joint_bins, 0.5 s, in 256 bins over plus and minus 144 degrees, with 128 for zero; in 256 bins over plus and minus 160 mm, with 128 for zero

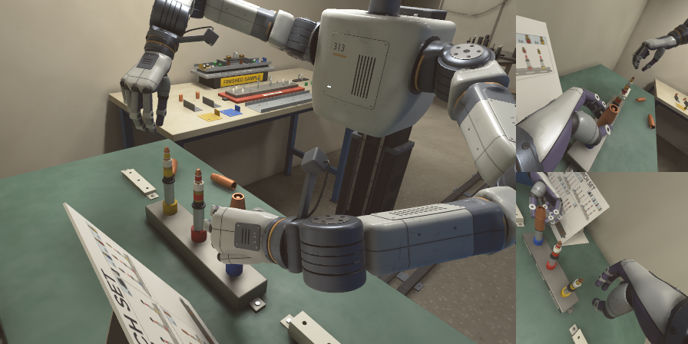R joints 112 48 -109 106 85 -51 32, 582 -150 232, 0 0 -100, 87 50 0, 22, tips 15 28 124, 24 65 126, 6 65 125, -9 40 66, -21 39 59. L joints 64 43 -66 71 134 -66 -11, 579 132 159, -54 -65 -53, -77 64 -1, 19, tips 18 -31 124, 24 -66 125, 5 -65 125, -10 -43 56, -22 -42 51. Torso joints 686. Base. Camera 879 488 502, -60 -64 -48, -75 66 7

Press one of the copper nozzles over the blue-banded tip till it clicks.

127 130 128 130 128 129 129 115 128 120 129 128 137 128 128 137 128 128 128 128 128 128 128 128 128 128 128 128 128 128 49 125 160 143 131 111 134 128 110 136 128 128 128 128 128 128 128 128 128 128
